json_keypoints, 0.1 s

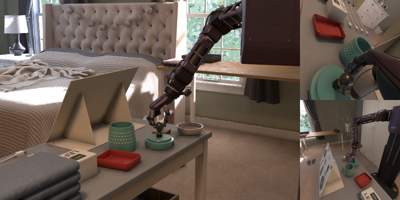R 446 -222 88, 0 0 -100, 82 57 0, 25, tips 11 20 104, 20 57 106, 5 57 105, -8 35 47, -18 35 43. Base. Camera -31 1165 516, 34 -91 -22, -94 -35 -1
{"arm": {"points": [446.5, -222.1, 207.8, 427.8, -235.2, 87.9, 464.6, -209.7, 87.7], "thumb": [11.4, 19.6, 104.2], "index": [19.8, 56.6, 105.6], "middle": [4.9, 57.4, 104.8], "ring": [-8.4, 35.2, 47.2], "little": [-18.3, 35.4, 42.8]}, "base": [0.0, 0.0, 0.000]}

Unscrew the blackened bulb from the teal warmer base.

{"arm": {"points": [446.5, -222.9, 206.6, 439.3, -235.9, 86.6, 452.3, -209.0, 86.6], "thumb": [14.4, 33.6, 101.2], "index": [18.9, 48.6, 103.6], "middle": [4.9, 52.4, 103.8], "ring": [-8.4, 35.0, 47.2], "little": [-18.1, 35.6, 42.5]}, "base": [-0.1, -0.2, 0.000]}
